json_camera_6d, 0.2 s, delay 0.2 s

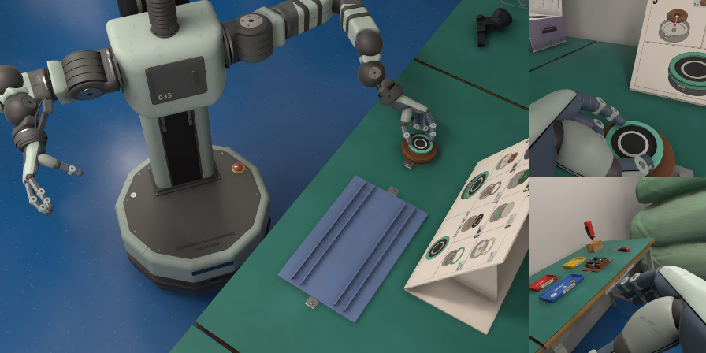R -409 26 1350, 80 59 10, -44 69 -58, 81, tips 13 -10 103, 18 89 104, 3 90 105, -11 90 102. L 387 -95 1664, 13 99 5, -99 13 -8, 26, tips 18 -14 104, 17 -69 106, 6 -37 54, -8 -35 49. Base. Camera 2089, -1 -60 -80
{"right": {"position": [-0.409, 0.026, 1.350], "rotation": [0.412, -0.418, -0.810, -0.438, 0.689, -0.578], "gripper": 0.081, "thumb": [0.013, -0.010, 0.103], "index": [0.018, 0.089, 0.104], "middle": [0.003, 0.090, 0.105], "ring": [-0.011, 0.090, 0.102]}, "left": {"position": [0.387, -0.095, 1.664], "rotation": [0.090, 0.041, -0.995, -0.988, 0.132, -0.084], "gripper": 0.026, "thumb": [0.018, -0.014, 0.104], "index": [0.017, -0.069, 0.106], "middle": [0.006, -0.037, 0.054], "ring": [-0.008, -0.035, 0.049]}, "base": [0.000, 0.000, 0.000]}

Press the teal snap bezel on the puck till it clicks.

{"right": {"position": [-0.405, 0.028, 1.349], "rotation": [0.415, -0.415, -0.809, -0.438, 0.689, -0.578], "gripper": 0.081, "thumb": [0.013, -0.010, 0.103], "index": [0.018, 0.089, 0.104], "middle": [0.003, 0.090, 0.105], "ring": [-0.011, 0.090, 0.102]}, "left": {"position": [0.388, -0.094, 1.660], "rotation": [0.110, 0.075, -0.991, -0.989, 0.112, -0.102], "gripper": 0.012, "thumb": [0.012, -0.021, 0.104], "index": [0.013, -0.062, 0.105], "middle": [0.006, -0.037, 0.054], "ring": [-0.008, -0.035, 0.049]}, "base": [0.000, 0.000, 0.000]}
